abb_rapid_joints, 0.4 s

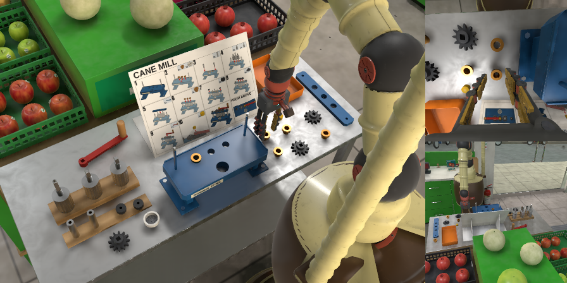R joints 15 27 42 96 0 14 -13, 490 -119 51, 0 0 -100, 3 100 0, 47. Torso joints 310. Base. Camera -171 591 1233, 48 -36 -80, -56 -83 3
MoveAbsJ [14.6,27.4,41.8,96.2,0.5,14.5,-13.3], vmax, fine, tool0;
g_MoveTo 47.1;
Set_torso [310.3];
Set_base [0.0,0.0,0.0];

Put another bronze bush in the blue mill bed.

MoveAbsJ [14.5,29.4,42.5,94.9,0.6,13.0,-13.2], vmax, fine, tool0;
Set_base [0.0,0.1,0.0];
